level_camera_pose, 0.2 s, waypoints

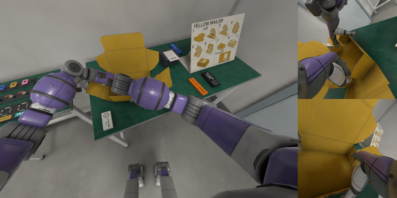R -49 480 338, 2 100 3, 57 -3 82, 96, tips 14 -37 105, 21 130 107, 4 130 108, -13 131 104. L -218 483 389, 4 94 34, -100 6 -7, 0, tips 15 -38 123, 21 -49 124, 4 -52 124, -13 -53 121. Base. Head -4 59. Camera 1316, 0 86 52, 100 0 0
R488620334502600503557497582096t500500500i500500500m500500500r500500500 L445621347504594534400506493000t500500500i500500500m500500500r500500500 B500500500 E500500

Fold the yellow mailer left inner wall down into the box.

R491618336506599508558490581096t500500499i495504496m504496501 L447622347501592540401507486000t502485494i499507497m500506497r501504498
